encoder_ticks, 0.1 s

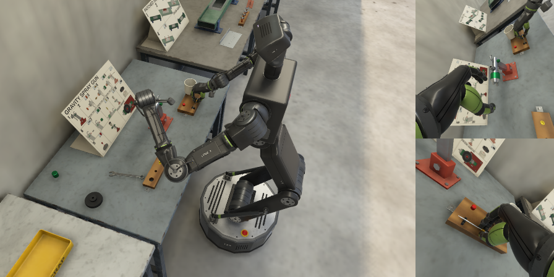R joints 17 61 -57 122 1 -58 74, 407 -250 802, 15 -1 -99, 99 -1 15, 3, tips 15 36 124, 23 53 125, 6 54 125, -9 40 59, -21 39 54. L joints 52 36 -32 104 72 -86 -22, 505 141 1037, 13 0 -99, -41 91 -5, 62, tips 15 -8 124, 24 -85 126, 7 -86 125, -10 -40 66, -21 -39 60. Torso joints 456. Base. Camera 0 1000 2042, 16 -62 -77, -95 -31 6
2247,2741,1397,3433,2061,1392,2891,3,15,36,124,23,53,125,6,54,125,-9,40,59,-21,39,54,2640,2458,1681,3227,2869,1075,1799,62,15,-8,124,24,-85,126,7,-86,125,-10,-40,66,-21,-39,60,456,0,0,2048

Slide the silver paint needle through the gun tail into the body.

2253,2748,1401,3447,2074,1382,2886,0,16,42,122,23,50,124,6,51,123,-9,40,58,-21,40,53,2640,2458,1680,3227,2869,1075,1799,62,15,-8,124,24,-85,126,6,-86,125,-10,-40,66,-21,-39,59,456,0,0,2048
